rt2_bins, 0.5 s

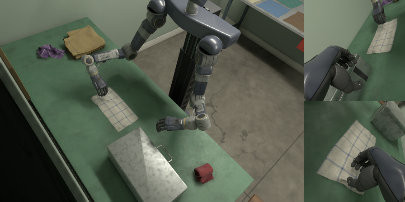R 512 -198 848, 0 -1 -100, -5 100 -1, 27, tips 15 27 124, 21 69 125, 4 69 125, -13 69 122, -28 71 109. L 420 308 973, 22 -26 -94, -61 72 -34, 45, tips 14 -17 124, 21 -77 125, 4 -77 125, -13 -77 122, -28 -79 110. Base. Camera 936 664 2041, -43 -40 -80, -77 63 10

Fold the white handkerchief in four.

0 128 131 106 127 128 128 180 128 126 128 128 128 128 128 128 128 128 128 128 128 128 128 128 128 128 128 128 128 135 128 128 128 128 128 128 128 128 128 128 128 128 128 128 128 128 128 128
